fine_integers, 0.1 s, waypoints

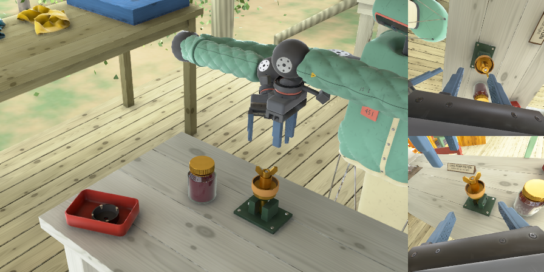R 624 -94 168, 65 52 -56, 63 -78 0, 89. L 687 2 239, 0 0 -100, 99 13 0, 50. Camera 1557 631 902, -58 -61 -53, -72 69 0
62367,-9432,16773,-23788,-8426,-12693,8852,68713,163,23934,20710,23602,36,4983

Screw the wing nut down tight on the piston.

62457,-9458,16727,-23797,-8352,-12732,8852,67862,481,24595,20674,23684,31,4983
